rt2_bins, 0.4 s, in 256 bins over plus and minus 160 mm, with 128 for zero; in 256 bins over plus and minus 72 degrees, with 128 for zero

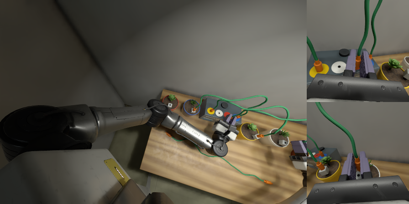R 679 -419 171, 66 75 0, 75 -66 0, 13. L 573 -142 152, 99 15 0, 15 -99 0, 13. Head 45 69. Camera 200 39 730, 26 26 -93, 71 -71 0

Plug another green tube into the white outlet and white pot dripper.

0 124 131 126 128 128 128 254 130 155 126 128 127 128 254 128 128
